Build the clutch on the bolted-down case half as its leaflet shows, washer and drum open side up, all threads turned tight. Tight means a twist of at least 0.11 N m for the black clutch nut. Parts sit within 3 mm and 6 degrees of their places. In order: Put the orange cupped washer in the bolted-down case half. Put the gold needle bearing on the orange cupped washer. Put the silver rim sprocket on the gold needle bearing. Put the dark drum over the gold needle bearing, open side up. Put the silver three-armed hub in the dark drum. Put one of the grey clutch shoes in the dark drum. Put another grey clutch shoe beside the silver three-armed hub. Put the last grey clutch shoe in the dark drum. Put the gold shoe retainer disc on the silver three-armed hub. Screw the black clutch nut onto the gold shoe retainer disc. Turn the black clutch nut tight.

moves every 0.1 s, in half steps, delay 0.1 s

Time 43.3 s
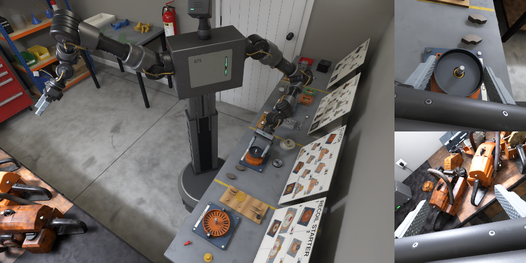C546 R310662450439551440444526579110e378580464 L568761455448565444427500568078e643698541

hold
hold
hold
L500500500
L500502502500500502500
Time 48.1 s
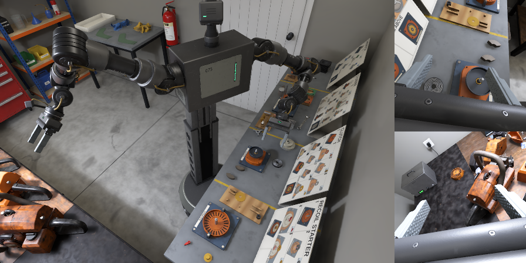C546 R337662391455551427427526563110e400579421 L586737457463564433413500549090e648686557

R498500502 L498498506 B444498578
B441497582
B441497583
B442497581
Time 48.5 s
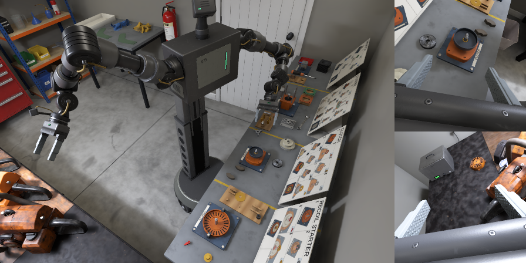C546 R355662377472551419415526545110e410579420 L583737498479564426404500528090e621686609

B446497576
B450497572
B455497565
R501502498 B463498553
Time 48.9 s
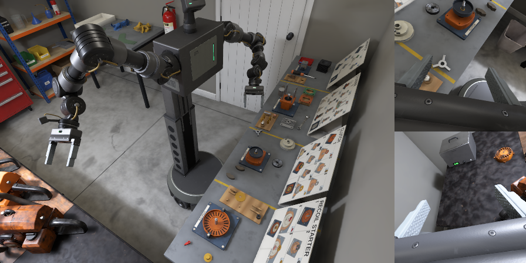C546 R373662368489551415407526527110e418579421 L572736532494564424400500508090e587686648

B472499540
R501502498 L503500495 B481499527
R500502496 B491499514
R500502496 L504502493
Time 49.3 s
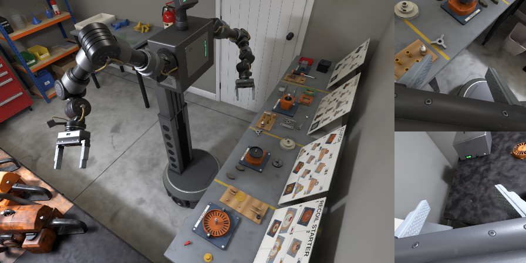C546 R381662365497551414405526519110e422579422 L566736546501564423400500499090e571686662

hold
hold
hold
hold
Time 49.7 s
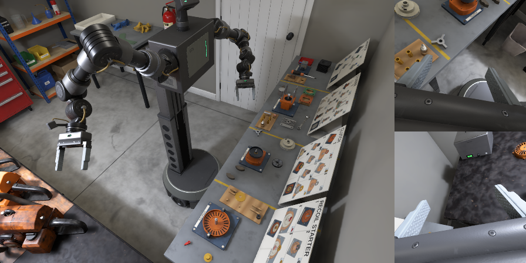C546 R381662365496551414405526519110e422580422 L566736545500564423400500500090e572686662

hold
hold
hold
hold
